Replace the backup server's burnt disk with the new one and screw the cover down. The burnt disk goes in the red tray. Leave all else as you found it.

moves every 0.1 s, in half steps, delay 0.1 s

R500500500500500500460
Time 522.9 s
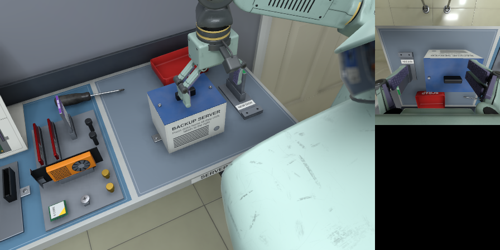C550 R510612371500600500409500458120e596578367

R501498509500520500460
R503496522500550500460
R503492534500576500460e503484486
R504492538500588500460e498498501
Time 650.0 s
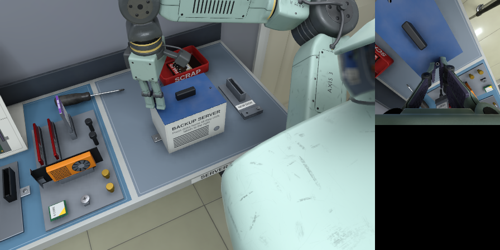C550 R478618371500600500452500412007e565578383

R504502507500630500500e506500498
R506502506500628500500e506504501
R508502504500626500500e509498496
R507502503500628500500e508498497
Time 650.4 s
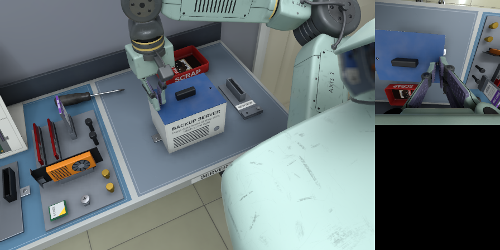C550 R479618372500600500404500473007e566578383

R508502502500626500500e508500497
R507502500500626500500e510494493
R506502498500630500500e509490492
R505502497499628498500
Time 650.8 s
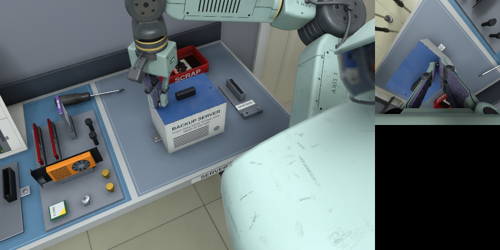C550 R480618372500600500419500559007e568577381

R505502497499618498500
R503502498502578499500
R503502501502532499500
hold
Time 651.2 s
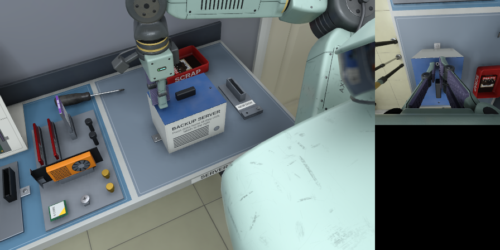C550 R481618371500600500463500593007e570570376

hold
R500500500500500500500
hold
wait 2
R500500500500500500510
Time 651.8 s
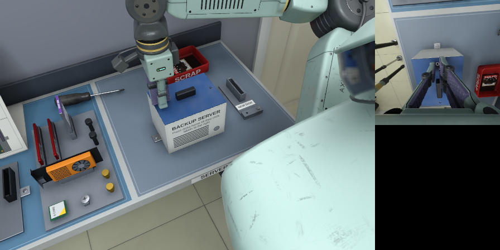C550 R481618371500600500464500593007e570570376

hold
hold
hold
R500500500
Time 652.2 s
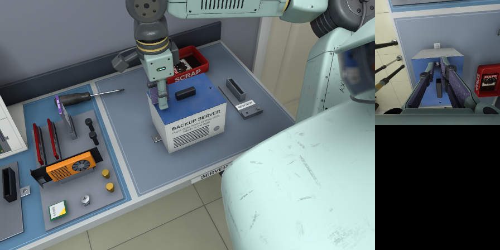C550 R481618371500600500464500593018e570570376

R500486500500498500500e496508508
R503468501500496500500e491518515
R517456508500472500500e499532520
R539458515500440500500e516534513
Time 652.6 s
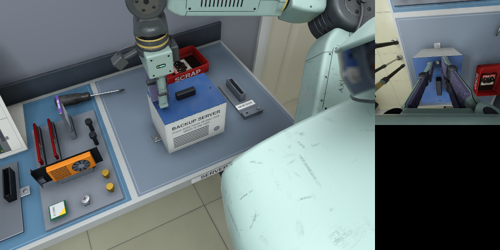C550 R481614371500600500461500592018e569573379

R567472525500410500500e541548511
R587488531500396500500e558568515
R600500535502388499500e567566504
R600502535502388499500e584536476
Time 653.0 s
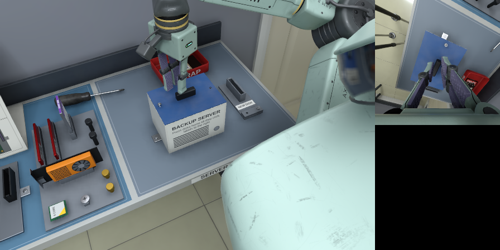C550 R498609377499600500409499542018e581585381

R600502532501390497500e587514457
R598500529501392497500e577522461
R598502529499390498500e575526458
R598500529499390498500e576512445
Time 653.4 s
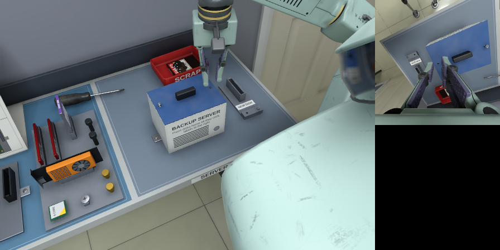C550 R515609383499600500403500477018e597590373

R599502526501388497500e574502434
R593508525502386499500e567504434
R578528521502386499500e559508437
R559548514500384500500e553500434
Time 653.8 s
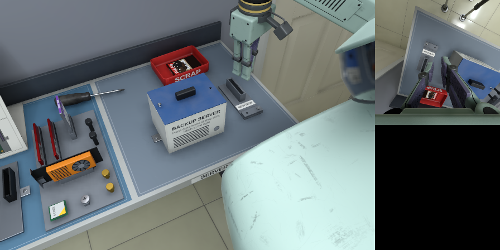C550 R535610388500600500447500415018e612592360

R538572504502384499500e544494435
R519592500502384499500e534486439
R508598497502394499500e524500460
R504590495500414500500e517526486
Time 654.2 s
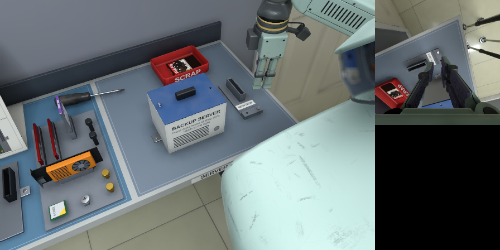C550 R542628389500600500533500406018e619591348

R501574497500440500500e513522491
R499556498500470500500e508506490
R502538499500490500500e503502493
R502526499e505508497
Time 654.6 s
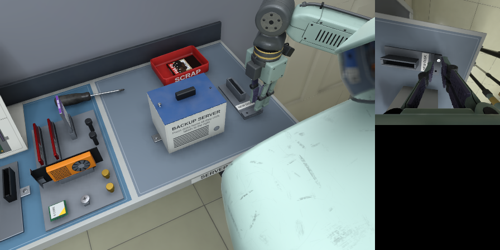C550 R542640389500600500557500418018e621594347

R500518500
hold
hold
hold
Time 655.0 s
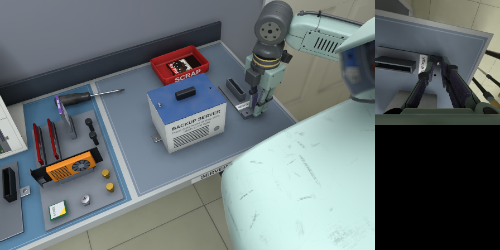C550 R542643389500600500557500418018e621595347

R500500500
R502502499502500499482
hold
R500502500500500500500
hold
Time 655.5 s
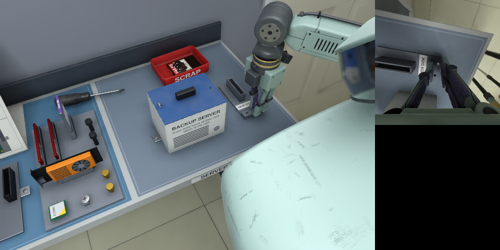C550 R542643388500600501557500418009e621595347

hold
hold
hold
hold
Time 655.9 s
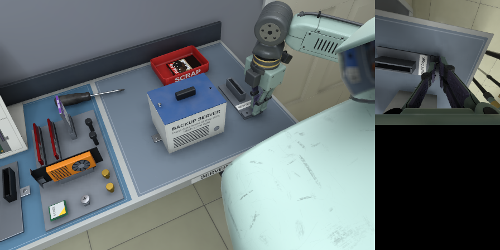C550 R542643389500600500557500418008e621595347

R500498500
R500486500
R500470500500498500500
R502452499500488500500
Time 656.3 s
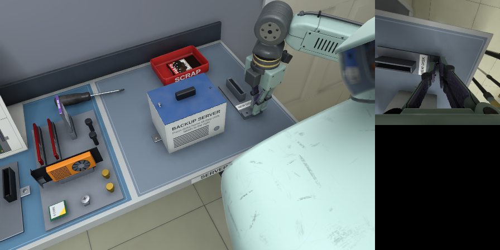C550 R542641389500600500557500418008e621594347

R501436497500470500500e492484503
R503414498500438500500e488470500
R501400497500406500500e483464504
R487404494500388500500e478458510
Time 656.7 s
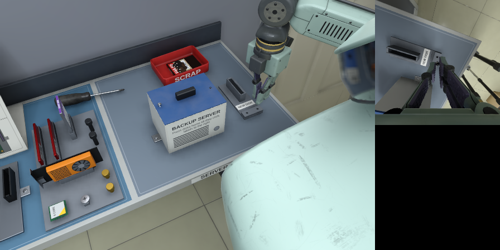C550 R543624388500600501585501447008e619589347

R468420492500382500500e469474533
R444446491499384498500e458470545
R421468489499382498500e445484565
R404488489500386500500e432500583
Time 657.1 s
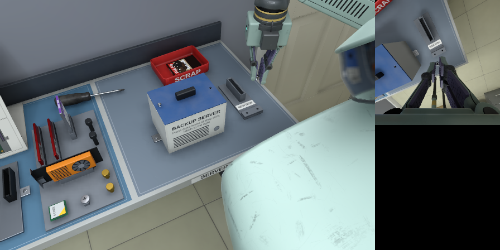C550 R535612387500600500599500517008e611583356

R400498489501390502500e424520593
R414502492500408500500e428520580
R432502492500428500500e440518561
R456508495498446501500e460520541
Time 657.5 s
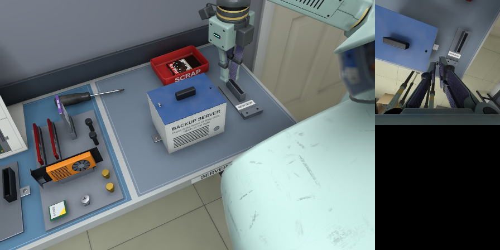C550 R515611384500600500559500581008e596586372

R476514499499460503500e479524526
R491512501501478502500
hold
R499500498
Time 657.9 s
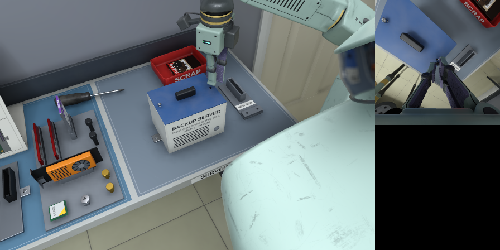C550 R511613384500600500543500590008e593590375

R500500500
hold
hold
R500502500
R498508501499500498500
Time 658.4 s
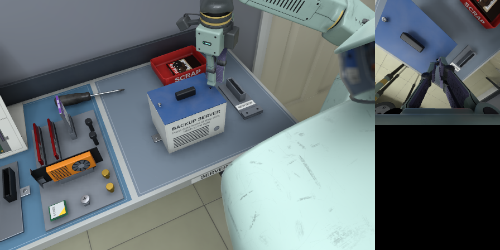C550 R511613384500600500543500590008e593590375

R498512501
R498512501e506494494
R500510500e510484486
R502508499e509480485
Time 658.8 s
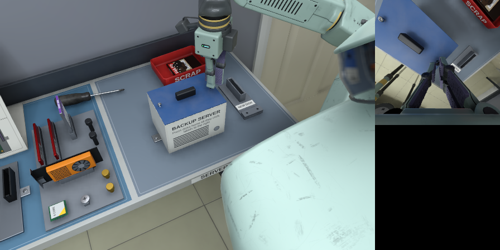C550 R511616384500600500543500590008e594589374

R500508500e511488488
R500506500e506494494
R500506500e503500498
R500508500
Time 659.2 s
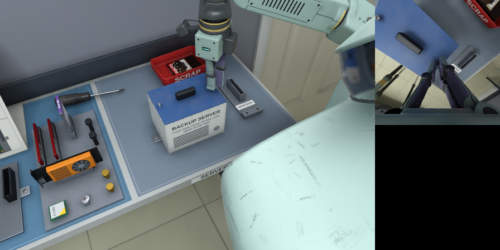C550 R511617384500600500543500590008e595587373

hold
hold
R500500500
hold
hold
